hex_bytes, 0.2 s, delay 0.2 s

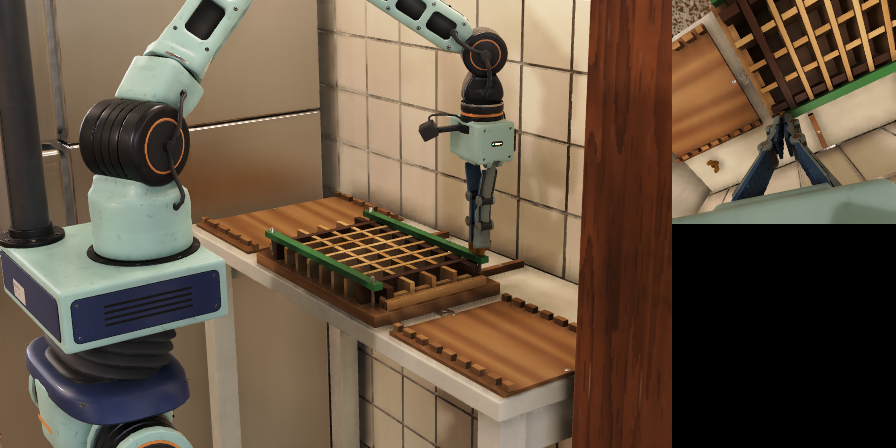R 207 502 1571, -1 100 0, -36 0 93, 3. Base. Camera 590, -1 29 96, 100 3 0

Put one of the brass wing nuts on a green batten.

8008007F380C806572AFF800800800
